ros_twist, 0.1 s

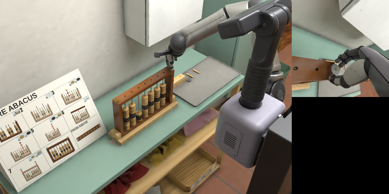R 488 -129 226, -1 0 -100, 78 -62 0, 29, tips 12 19 104, 20 60 105, 5 60 105, -9 34 55. Base. Camera -277 762 1086, 54 -52 -66, -70 -71 0

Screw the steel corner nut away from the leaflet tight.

twist: {linear: {x: -0.004, y: -0.001, z: 0.003}, angular: {x: 0.00, y: 0.04, z: 1.93}}
gripper: {position: 0.029}
thumb: {thumb_x: 0.000, thumb_y: 0.000, thumb_z: 0.000}
index: {index_x: 0.000, index_y: 0.000, index_z: 0.000}
middle: {middle_x: 0.000, middle_y: 0.000, middle_z: 0.000}
ring: {ring_x: 0.000, ring_y: 0.001, ring_z: 0.012}
cmd_vel: {linear: {x: 0.000, y: 0.000}, angular: {z: 0.00}}
